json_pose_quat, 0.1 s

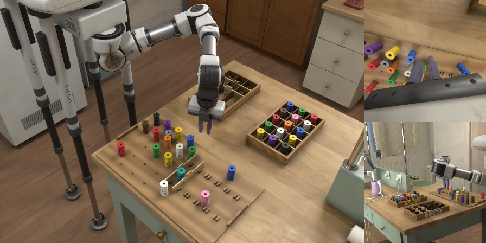R 689 37 1007, -1 0 -100, 89 45 -1, 16. Base. Camera 1236 -663 1874, -50 53 -69, 73 69 1
{"arm": {"position": [0.689, 0.037, 1.007], "rotation": [0.003, -0.523, -0.852, 0.002], "gripper": 0.016}, "base": [0.000, 0.000, 0.000]}

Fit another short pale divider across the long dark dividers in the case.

{"arm": {"position": [0.709, -0.009, 1.007], "rotation": [0.001, -0.590, -0.808, 0.002]}}
